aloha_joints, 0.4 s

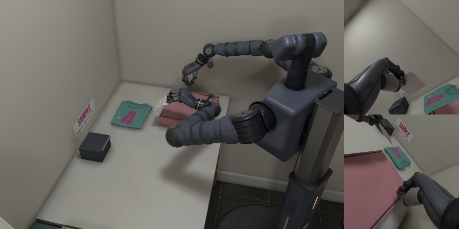R joints 87 23 -102 56 115 -45 -34, 692 -91 137, 0 0 -100, 55 83 0, 0, tips 15 41 124, 22 51 126, 4 50 125, -12 51 121, -28 53 109. L joints 58 21 -92 98 -40 -113 95, 602 130 201, 77 47 -44, -38 -22 -90, 0, tips 15 -42 123, 21 -53 125, 4 -52 125, -12 -47 120, -27 -50 110. Torso joints 678. Base. Camera -474 1068 1264, 58 -51 -63, -66 -75 0
[1.011, 0.368, -1.611, 1.712, -0.704, -1.964, 1.654, 0.00, 0.015, -0.042, 0.123, 0.021, -0.053, 0.125, 0.004, -0.052, 0.125, -0.012, -0.047, 0.120, -0.027, -0.050, 0.110, 1.521, 0.395, -1.787, 0.975, 2.014, -0.780, -0.591, 0.00, 0.015, 0.041, 0.124, 0.022, 0.051, 0.126, 0.004, 0.050, 0.125, -0.012, 0.051, 0.121, -0.028, 0.053, 0.109, 0.678, 0.000, 0.000, 0.000]

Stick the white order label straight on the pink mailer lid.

[0.867, 0.167, -1.456, 1.569, -0.891, -1.901, 1.529, 0.00, 0.015, -0.053, 0.119, 0.021, -0.045, 0.122, 0.005, -0.045, 0.121, -0.012, -0.047, 0.120, -0.027, -0.050, 0.110, 1.525, 0.394, -1.795, 0.975, 2.023, -0.776, -0.593, 0.00, 0.015, 0.045, 0.123, 0.021, 0.048, 0.125, 0.004, 0.050, 0.125, -0.012, 0.051, 0.121, -0.028, 0.053, 0.109, 0.678, 0.000, 0.000, 0.000]
